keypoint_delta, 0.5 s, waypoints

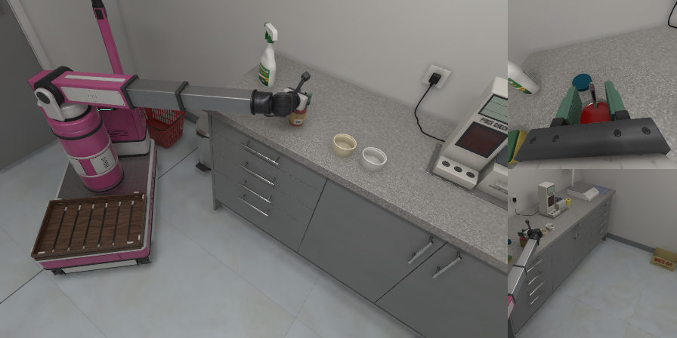R 245 669 996, 56 29 78, 81 0 -58, 40. Camera 796, 5 75 66, 100 -7 0

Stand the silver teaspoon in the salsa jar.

R471450460500499500500499500
